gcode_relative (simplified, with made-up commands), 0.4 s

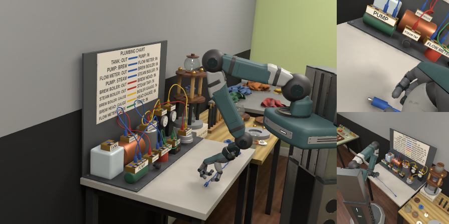R 344 -121 18, 19 18 -97, 68 -74 0, 10, tips 17 29 107, 18 65 108, 6 44 74. Base. Camera 965 1376 777, -26 -93 -27, -97 25 6

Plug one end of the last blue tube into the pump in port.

G91 G1 X1.3 Y1.3 Z-1.5 A-0.5 B0.4 C1.0 S12.5
M100 (thumb) 0.0 -1.9 0.0
M100 (index) 0.0 2.3 -0.1
